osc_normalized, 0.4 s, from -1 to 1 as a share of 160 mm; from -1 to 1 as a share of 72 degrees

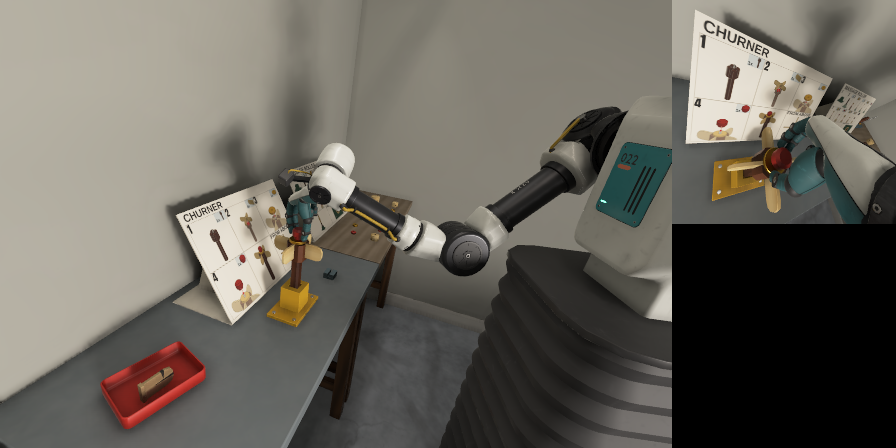R 589 -237 233, 0 1 -100, 62 -79 0, 36, tips 15 21 124, 24 72 125, 6 72 125, -10 40 61, -22 39 56. Base. Camera 474 472 563, 3 -92 -38, -99 -8 11

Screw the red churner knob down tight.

[0.001, 0.000, -0.001, -0.004, 0.002, 0.651, 0.26, 0.000, 0.000, 0.000, 0.000, 0.000, 0.000, 0.000, 0.000, 0.000, 0.000, -0.001, 0.007, -0.002, 0.002, 0.006, 0.000, 0.000, 0.000]
